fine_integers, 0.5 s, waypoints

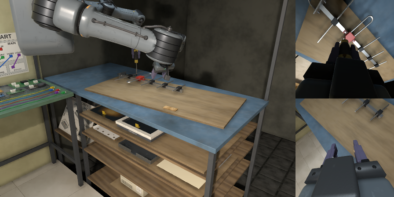R 501 91 211, 0 71 -71, 100 0 0, 50. L 534 637 198, 0 0 -100, 92 -39 0, 33. Base. Camera 66 -1032 568, 29 88 -38, 95 -32 0
50086,9130,21146,-17623,-17580,-7342,5035,53418,63678,19827,26157,17394,-24,3265,0,0,0

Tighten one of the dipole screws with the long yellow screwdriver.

50089,9080,21068,-17650,-17630,-7331,5035,53418,63678,18827,26246,17267,-7,2315,-4,10,0
